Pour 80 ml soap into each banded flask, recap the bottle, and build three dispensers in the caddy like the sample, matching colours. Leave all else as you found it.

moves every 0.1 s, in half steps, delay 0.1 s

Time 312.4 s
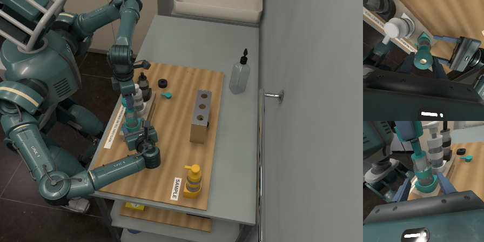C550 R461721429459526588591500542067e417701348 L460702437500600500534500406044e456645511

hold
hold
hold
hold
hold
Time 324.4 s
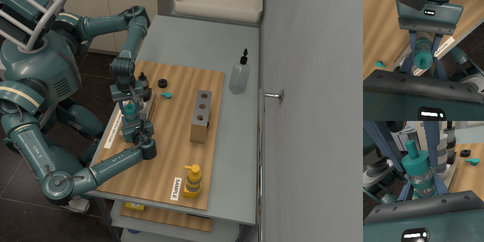C550 R457724439459526588591500542048e418703349 L460713436500600499401500488044e464662510

L498500502502606500500
L499500504500604500500
L501500504502604502500
L501500504502604500500
L501500504502604500500
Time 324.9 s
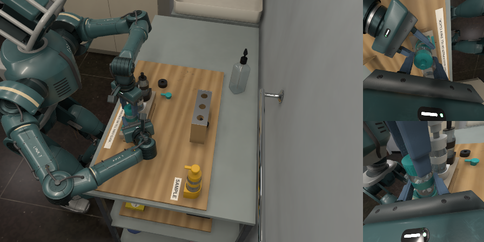C550 R458724439460526588591500542048e418703350 L460713436500600499434501575044e465666510

L501500504502606500500
L503500504502604500500
L503500504502604500500
L503500504502604500500e502508498
L503500504500606500500
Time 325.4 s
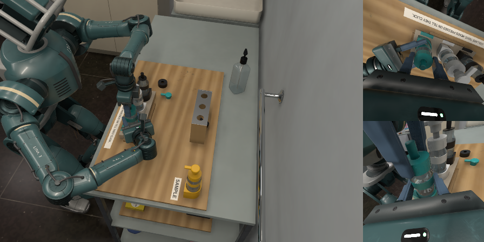C550 R458724439460526588591500542048e418703350 L460714436500600499525501597044e466670510

L503500504500602500500
L502500502502588500500
L500500500502572500500
L500500500500544500500
L500500502500520500500
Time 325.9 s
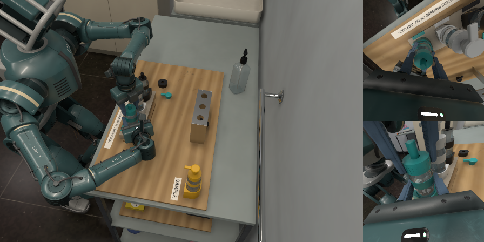C550 R458724439462526589592500539047e417703349 L460714437500600500580501561044e466672510

hold
hold
hold
hold
hold
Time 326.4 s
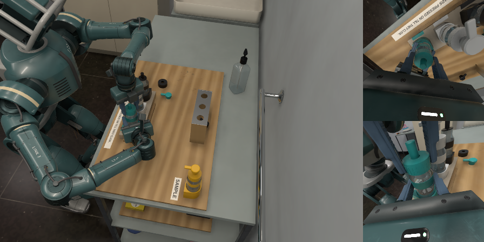C550 R458724439462526589592500539047e417703349 L460714437499600499581501559043e466672510

hold
hold
hold
hold
R498500498500494500519 L498500502500506500516
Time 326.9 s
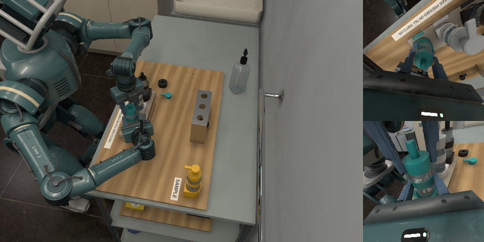C550 R458724439462526589592500540047e417703349 L460714437499600499581501559043e466672510

R498500500500496500500 L500500500500502500500
R502500498500500500500 L500496500500498500500
R508496486 L500482498
R515490469 L500464500e492462501
R522484450498500498500e497480492 L500444500500498500500e486440502
